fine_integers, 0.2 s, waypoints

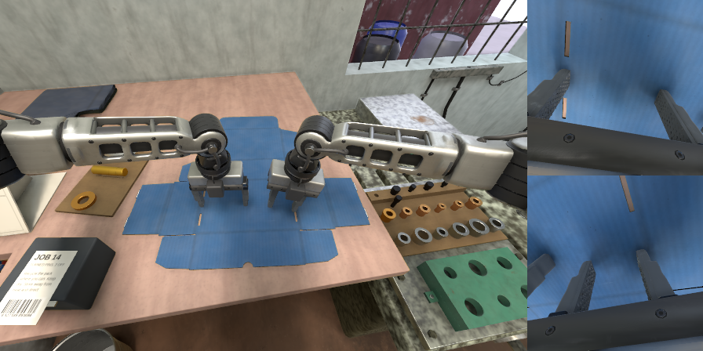R 417 -48 24, 0 20 -98, -8 -98 -20, 49. L 432 101 15, 1 0 -100, 3 -100 0, 99. Base. Head 0 49. Camera 116 0 470, 66 0 -75, 0 -100 0
41678,-4777,2382,-29372,1169,151,4935,43196,10068,1483,-31404,-430,-142,9947,0,0,0,-7,8495

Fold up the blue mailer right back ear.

46975,-7090,2408,-29884,715,117,5834,43006,10268,-116,-31400,-566,-30,9969,-2,1,3,2,8492
